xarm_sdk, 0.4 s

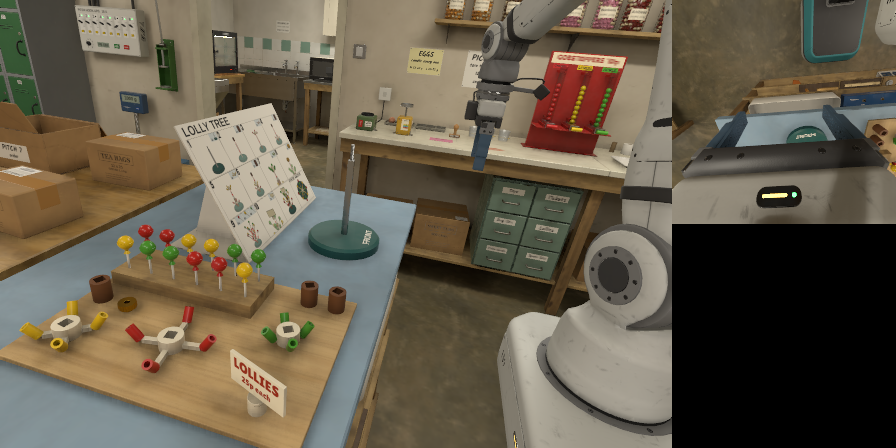R 247 -398 232, 0 0 -100, 0 100 0, 110. Base. Camera 322 466 421, 23 -88 -42, -95 -29 8
arm.set_servo_cartesian([246.5, -397.7, 232.4, 180.0, 0.0, 180.0])
arm.set_gripper_position(850)
base.move(0.0, 0.0, 0.0)

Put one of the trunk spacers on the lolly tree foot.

arm.set_servo_cartesian([277.9, -355.8, 219.4, 180.5, -1.5, 180.5])
base.move(0.2, 0.0, 0.0)
